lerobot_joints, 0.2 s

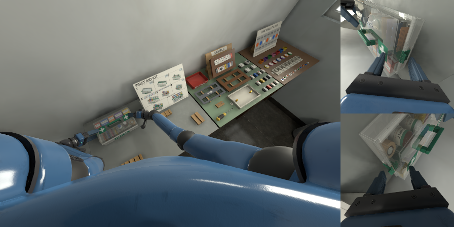R joints -40 27 42 65 -29 -19, 516 279 71, 29 82 -50, -34 58 74, 64. L joints 70 18 63 47 -98 -32, 369 536 69, 60 -48 -64, -35 57 -75, 64. Torso joints 769. Base. Camera 95 -1 876, 47 -2 -88, -3 -100 0
{"right_j1.pos": -40.1, "right_j2.pos": 27.5, "right_j3.pos": 42.1, "right_j4.pos": 64.7, "right_j5.pos": -29.1, "right_j6.pos": -19.0, "right_grip.pos": 69, "left_j1.pos": 70.0, "left_j2.pos": 17.9, "left_j3.pos": 63.1, "left_j4.pos": 47.1, "left_j5.pos": -98.4, "left_j6.pos": -32.0, "left_grip.pos": 68, "t1.pos": 769.2, "forward.pos": 0.0, "left.pos": 0.0, "turn_left.pos": 0.0}

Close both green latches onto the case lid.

{"right_j1.pos": -40.1, "right_j2.pos": 27.5, "right_j3.pos": 42.0, "right_j4.pos": 64.8, "right_j5.pos": -29.0, "right_j6.pos": -19.1, "right_grip.pos": 69, "left_j1.pos": 69.9, "left_j2.pos": 17.8, "left_j3.pos": 63.3, "left_j4.pos": 46.9, "left_j5.pos": -98.2, "left_j6.pos": -32.1, "left_grip.pos": 68, "t1.pos": 769.3, "forward.pos": -0.1, "left.pos": 0.0, "turn_left.pos": 0.0}
